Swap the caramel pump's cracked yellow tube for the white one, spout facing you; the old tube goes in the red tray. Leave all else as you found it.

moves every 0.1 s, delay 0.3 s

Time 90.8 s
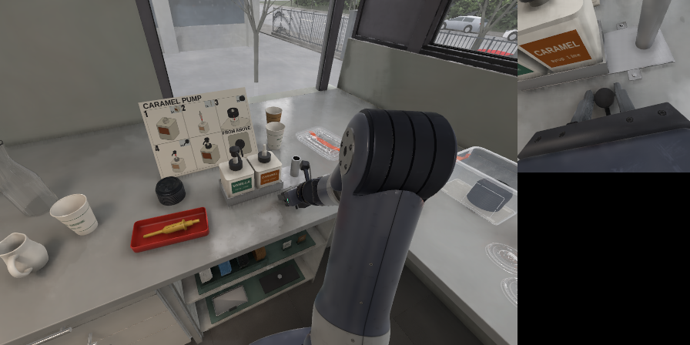C540 R522639389465571562587500549035e535531301 E490540

hold
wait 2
R500491499
R500481499
R501467499500501500500
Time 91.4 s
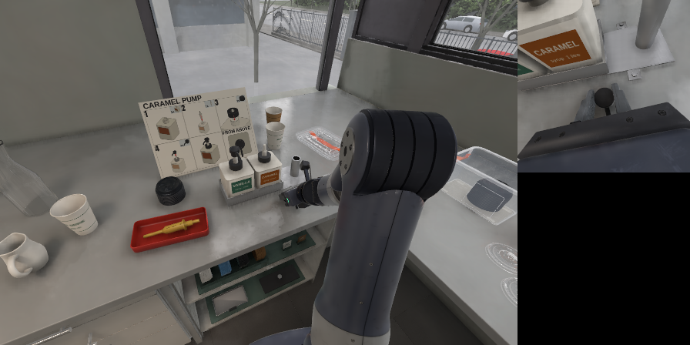C540 R522639389466571562587500549033e535531301 E490540

R501454499
R500447499500501500500
R500445499
R500446500499502500500
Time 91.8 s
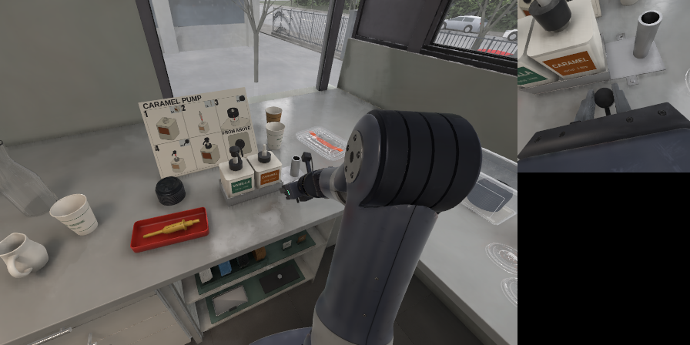C540 R522626389466570562588500548033e534527291 E490540

R499447502
R494456506500502500500
R488464512500502500500
R479476520500502500500
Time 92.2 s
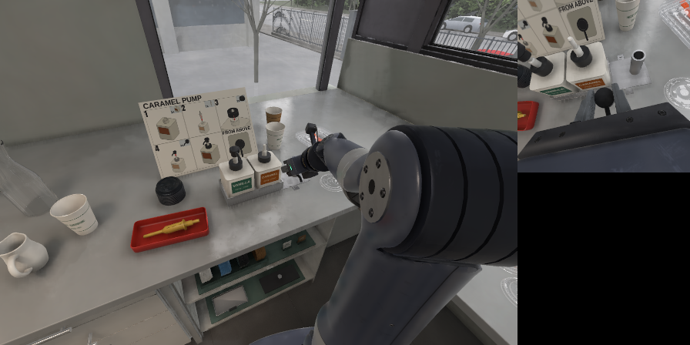C540 R522605390467571563589500546033e532524280 E490540

R473486527500503500500
R468495532501503500500
R466500533501503500500
R473502526
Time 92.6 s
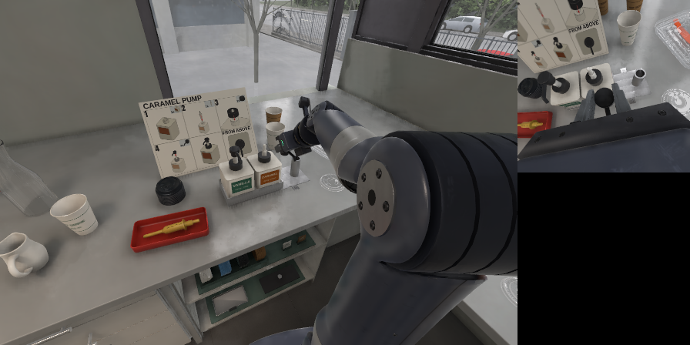C540 R513591398470571564590500543033e530524280 E490540

R483501516500501501500
R493499506
hold
R501499499
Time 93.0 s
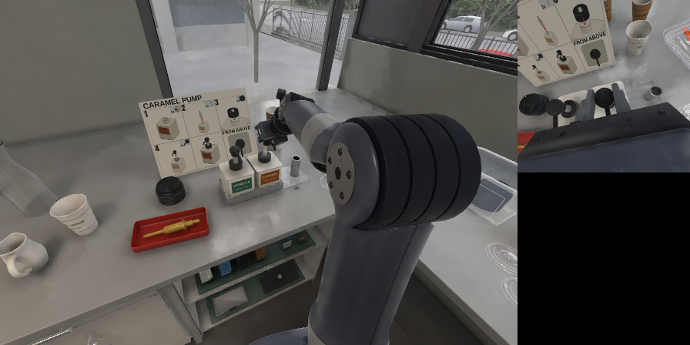C540 R502591409472571565592500540033e528527290 E490540

hold
hold
hold
hold
R501499499
